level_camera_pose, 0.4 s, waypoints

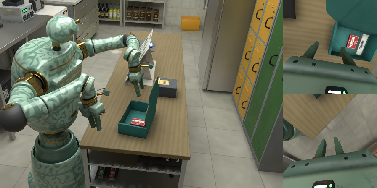R -171 714 886, 16 99 -4, 80 -16 -58, 26. L 22 729 1230, 25 97 -8, -25 -1 -97, 72. Base. Camera 858, 2 52 85, 100 -4 0
R457678471516599496580484442026 L506682557525597492475499403072 B500500500

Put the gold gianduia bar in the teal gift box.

L490674591524597494466502406072
